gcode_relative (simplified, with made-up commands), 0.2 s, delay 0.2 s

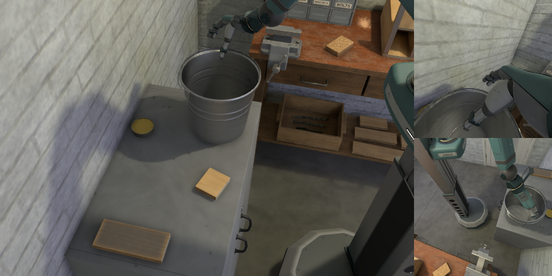R 528 -423 1205, 54 8 -84, 16 -99 1, 96, tips 15 -10 124, 22 103 125, 4 103 125. Camera 689 701 2051, -8 -65 -75, -99 11 0

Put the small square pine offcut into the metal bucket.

G91 G1 X5.4 Y44.3 Z-1.6 A-0.4 B1.3 C4.7 S96.0
